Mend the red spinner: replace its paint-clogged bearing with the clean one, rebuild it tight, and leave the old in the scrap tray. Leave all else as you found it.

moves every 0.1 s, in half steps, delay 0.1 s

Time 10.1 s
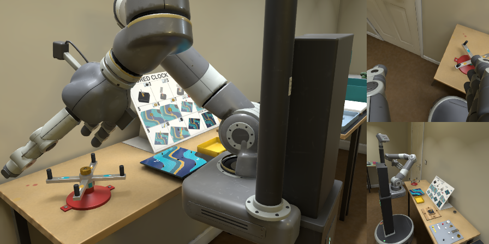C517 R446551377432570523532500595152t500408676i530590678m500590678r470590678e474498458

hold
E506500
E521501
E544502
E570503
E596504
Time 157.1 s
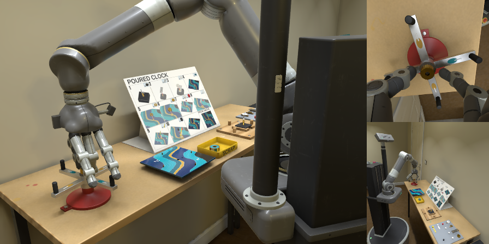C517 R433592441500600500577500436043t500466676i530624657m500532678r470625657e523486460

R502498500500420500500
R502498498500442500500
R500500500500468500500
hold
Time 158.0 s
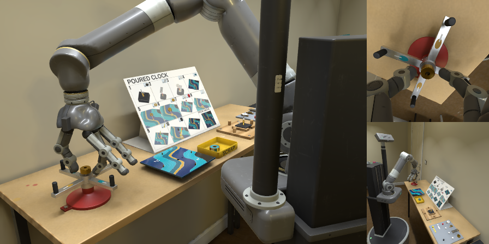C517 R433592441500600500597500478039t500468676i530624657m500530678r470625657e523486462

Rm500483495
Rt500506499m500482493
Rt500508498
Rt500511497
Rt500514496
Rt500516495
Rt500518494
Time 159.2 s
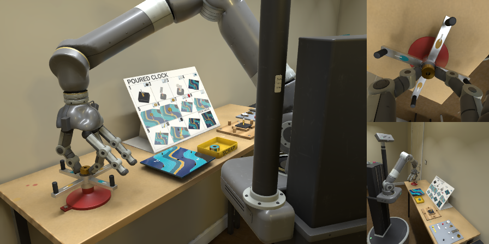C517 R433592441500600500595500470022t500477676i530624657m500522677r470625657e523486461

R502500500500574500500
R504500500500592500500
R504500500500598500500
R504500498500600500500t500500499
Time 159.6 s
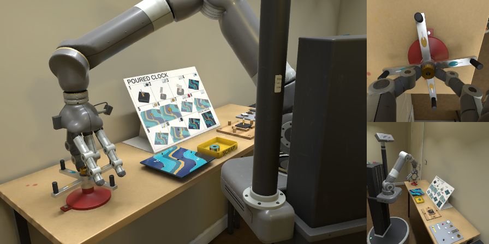C517 R433592441499600500558501419022t500477676i530624657m500522677r470625657e524485457

R504500498500600500500t500501499
R502500500500600500500t500502498
R502500502498600500500t500507497
R502498502500600500500t500511496
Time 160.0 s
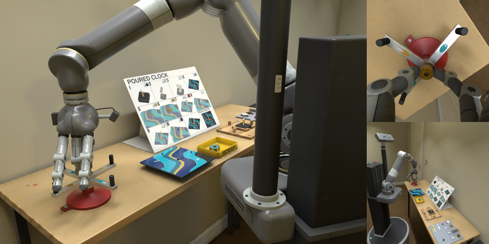C517 R433592441500600500485500401023t500473676i530624657m500519676r470625657e524484453

R502498502500600500500t500514496
R502498502500600500500
R502498502500600500500
R502498500500600500500t500504500
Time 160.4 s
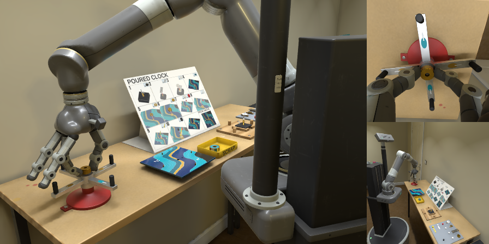C517 R433592441500600500421500439022t500476676i530624657m500521677r470625657e524484449

R502498500500600502500t500505500
R502498500500600500500t500507499
R504498500500600500500t500510498
R504500500500600500500t500512496e504496474
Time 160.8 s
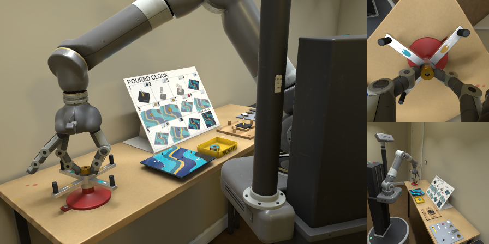C517 R433592441500600500401500512022t500475677i530624657m500520677r470625657e524483445

R504500500500598500500t500513495
R502500498500598500500
R502498500500600500500
R502498500500600500500
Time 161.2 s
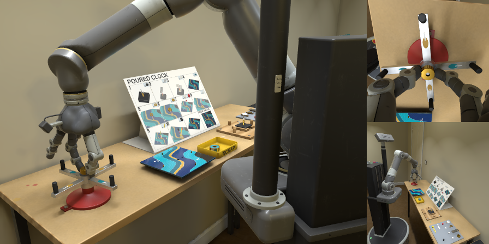C517 R433592441500600500430500571022t500477676i530624657m500521677r470625657e524483441

R502500500500598502500
R502498498500598502500
R502498498500598500500t500501499
R502500498500600500500t500502499
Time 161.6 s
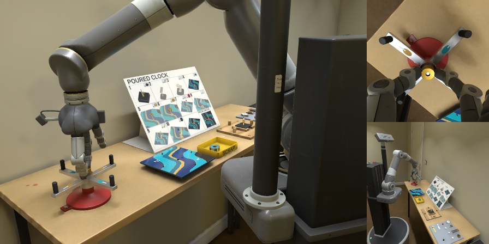C517 R433592441500600500509500600022t500476676i530624657m500521677r470625657e524483437

R502500498500602500500t500503498
R500498496500604500500t500507497
R500500494500604500500t500510497
R500500494500602500500t500513496
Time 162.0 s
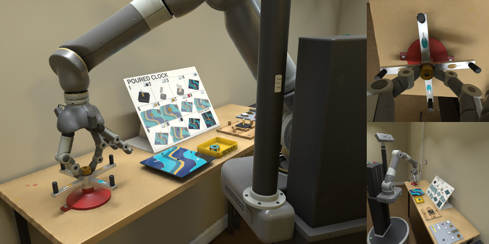C517 R434592442500600500578500562022t500474676i530624657m500520677r470625657e524483433

R498498496500602500500
R498498496500604500500e498504472
R500498496500600502500t500504500
R500498498500582502500t500505500
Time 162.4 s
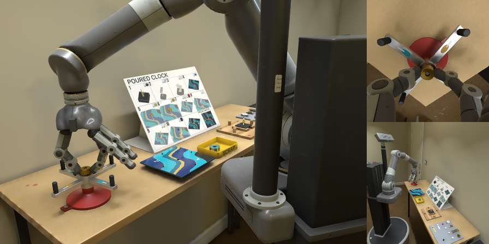C517 R434592441500600500600500497022t500475676i530624657m500520677r470625657e523484429

R498498498500562500500t500507499
R498500498500534500500t500510498
R498500498500510500500t500513496
Rt500514494
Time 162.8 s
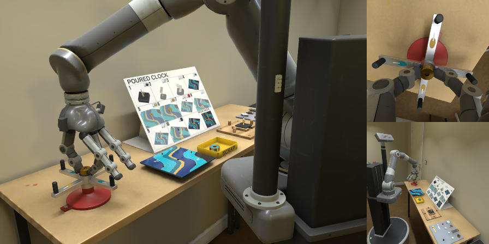C517 R434592441500600500591500459022t500475677i530624657m500520677r470625657e523484425

hold
Rt500501499m500487495
Rt500500501m500494498
R498498498500494500500t500499501m500501500
R498500500500490500500t500499500m500502500
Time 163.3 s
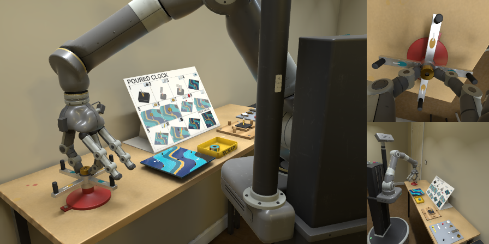C517 R434592441500600500591500459023t500474677i530624657m500520677r470625657e523484425

R498500500500484500500t500498500m500503500
R500500500500470500500t500496500m500503500
R502500500500452500500t500491499m500510500
R502500500500428500500t500493499m500509501
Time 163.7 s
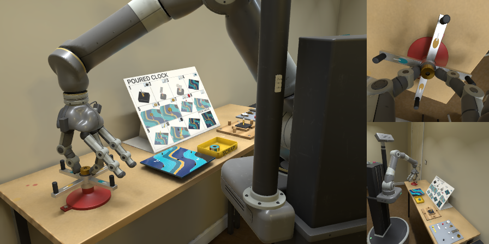C517 R433592441500600500596500472029t500472677i530624657m500524677r470625657e523484426

R500500500500408500500m500505501
R500500500500400500500t500499499
R500498500500398500500
R500498500500398500500
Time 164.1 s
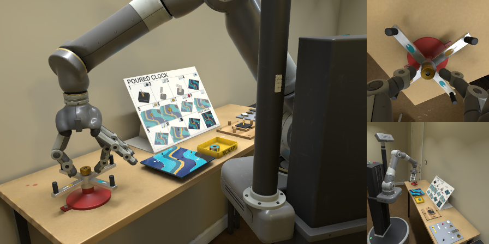C517 R433592441500600501589500546043t500466676i530624657m500532678r470625657e524483432

R500500500500398500500
R500500500500398498500
R502500500500398498500
R500500500498398500500
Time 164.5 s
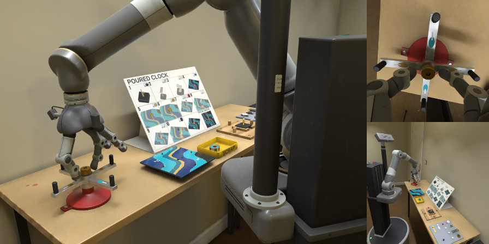C517 R433592441500600501529499596042t500466676i530624657m500532678r470625657e524483436

R500498500498398500500
R500498500500398500500
R500500500500398500500e501500510
R502500500500400500500
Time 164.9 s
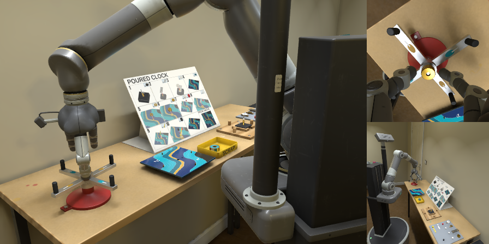C517 R433592441500600500451500587042t500466676i530624657m500532678r470625657e524483440

R502500500500398500500
R500500500500398500500
R500500500500398500500
R500500500500400498500
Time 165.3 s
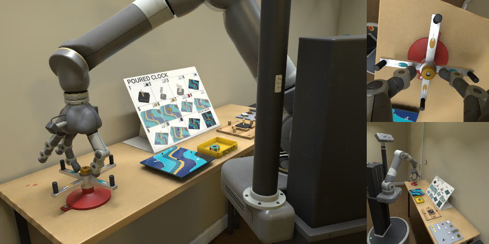C517 R433592441500600500406500535042t500466676i530624657m500532678r470625657e524483443

R502500500500398498500
R500500500500398500500
R500498500500400500500
R500498500500398500500
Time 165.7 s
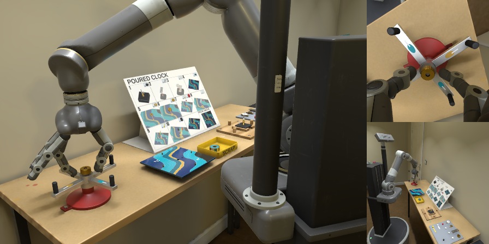C517 R433592441500600500409500458042t500466676i530624657m500532678r470625657e524483448

R500500500500398500500
R502500502500398500500
R502500500500398500500
R500500500500400500500
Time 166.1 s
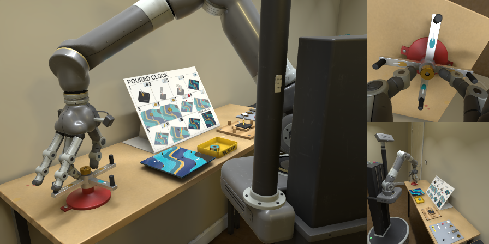C517 R434592441500600500476500403042t500466676i530624657m500532678r470625657e524484454

R500500500500400498500
R500500500500398498500e497504514
R500500500500398500500
R500500500500398500500
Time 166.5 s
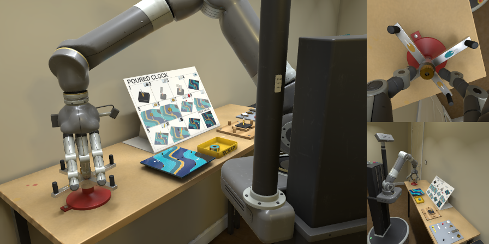C517 R433592441500600500553500415042t500466676i530624657m500532678r470625657e523485458

R500500502500400500500
R500500500500416500500
R500500498500440500500
R500500500500468500500
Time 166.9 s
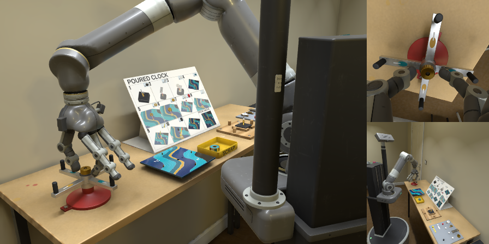C517 R434592441500600500595500469042t500466676i530624657m500532678r470625657e523486462

R500500502500490500500
hold
hold
Rt500505500m500495500
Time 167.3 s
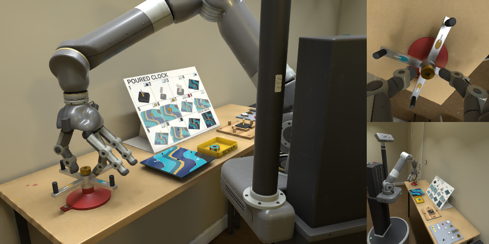C517 R433592441500600500597500478042t500466676i530624657m500532678r470625657e523487462

hold
Rt500505500m500495500
Rt500505500m500495500
Rt500505500m500495500
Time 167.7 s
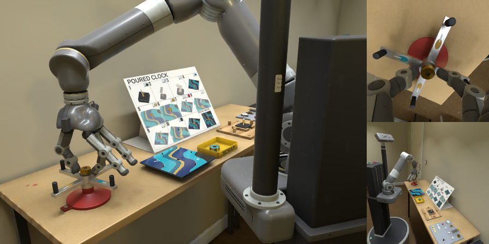C517 R433592441500600500597500477031t500471676i530624657m500526678r470625657e523487462

Rt500505500m500495500
Rt500505500m500495500
Rt500504499m500493498r500499501
Rt500516494i500495504m500474489r500494505
Rt500527487i500493506m500458477r500493506
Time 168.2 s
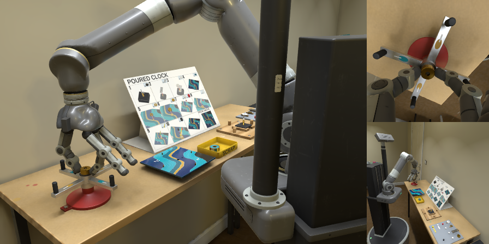C517 R433592441500600500597500477023t500475676i530623658m500521678r470623658e523487462

Rt500532484i500492506m500454472r500492506
R500498500t500532484i500492506m500453472r500492506
Ri500492506r500492506
Rt500527488i500492505m500458478r500492505
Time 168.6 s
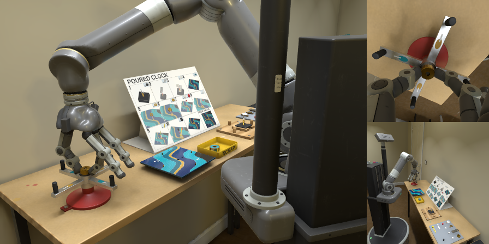C517 R433592441500600500597500477021t500477675i530614665m500521677r470614665e523487462

Rt500522491i500492505m500465483r500492505
Rt500517494i500492505m500473489r500492505
Rt500514495i500492505m500477491r500492505
Rt500516494i500492504m500474489r500492505
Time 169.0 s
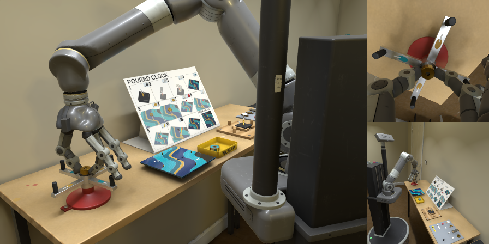C517 R433592441500600500597500477022t500476675i530603672m500521678r470605671e523487462

Rt500520492i500492504m500470486r500491505
Rt500523490i500493503m500465483r500493504
Rr500494503
Ri500498501
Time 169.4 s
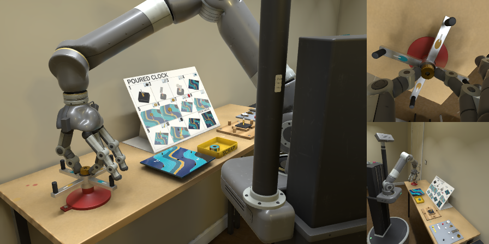C517 R434592441501600500597499477021t500476675i530594676m500520678r470605672e523487462

hold
Rr500493504
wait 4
Rr500494503
hold
hold
Ri500508496r500507496
Ri500519489r500518487
Ri500519489r500518487
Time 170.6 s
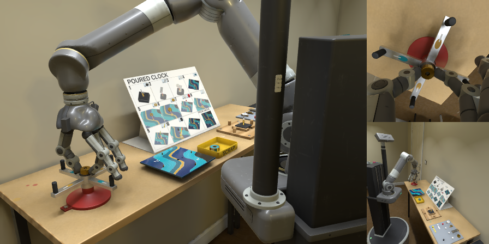C517 R433592441501600500597500477021t500476675i530599674m500521678r470608670e523487462

Ri500518488r500517486
Ri500514489r500508493
Ri500512491r500502498
Rr500499501
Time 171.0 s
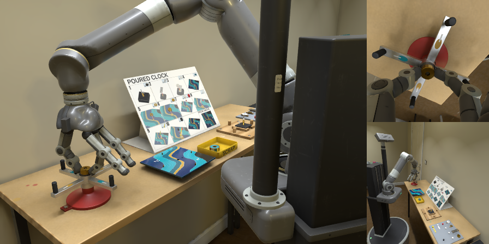C517 R433592441500600500597500477021t500476675i530623658m500521678r470626655e523487462

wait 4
R500496500
hold
hold
R500496500500522502500
R500496500500550502500
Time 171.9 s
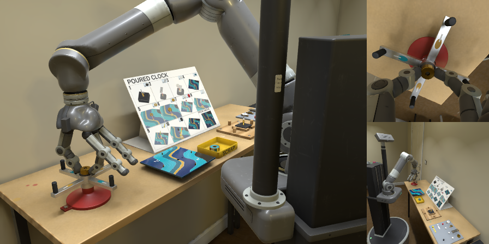C517 R433592441500600500597500475021t500476675i530626656m500521678r470626656e523486462

R500496502500574500500
R500496500500590500500
R502496500500596500500
R502496500500600500500
